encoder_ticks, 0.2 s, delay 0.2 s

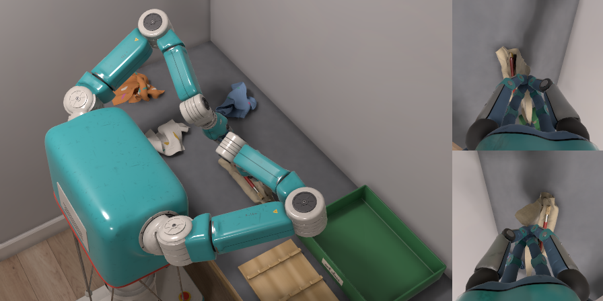R joints 100 53 -77 132 -110 87 147, 426 -122 147, 52 1 -85, -61 70 -36, 0, tips 0 -5 124, 8 0 125, 0 6 128, -7 0 128. L joints 115 40 -89 124 -104 79 156, 419 50 150, 52 -1 -85, 61 71 36, 0, tips 0 6 125, 7 0 124, 0 -7 125, -6 0 125. Torso joints 313. Base. Camera -270 -937 1484, 37 53 -76, 83 -55 2
3184,2651,1173,3552,795,3042,3717,0,0,-5,124,8,0,125,0,6,128,-7,0,128,3362,2504,1037,3459,862,2948,3825,0,0,6,125,7,0,124,0,-7,125,-6,0,125,313,0,0,2048

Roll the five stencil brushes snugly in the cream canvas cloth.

3186,2653,1177,3538,800,3039,3701,0,0,13,112,-20,0,105,0,-27,107,25,0,106,3361,2506,1039,3443,866,2945,3807,0,0,-14,112,-19,0,105,0,19,106,22,0,106,313,0,0,2048
